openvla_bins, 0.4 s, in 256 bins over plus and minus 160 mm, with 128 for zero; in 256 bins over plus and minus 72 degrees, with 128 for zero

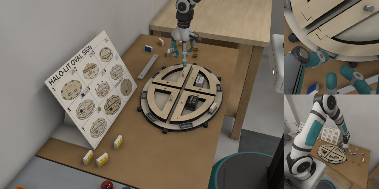R 190 -198 1413, 0 78 62, -96 -17 22, 27, tips 0 -21 146, 111 -36 131, 13 18 147, -13 17 146, -112 -36 129. Base. Camera 786, -1 -80 -60

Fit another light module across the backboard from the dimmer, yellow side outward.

105 82 194 127 121 122 43 128 128 128 128 128 128 128 128 128 128 128 128 128 128 128 128 128 128
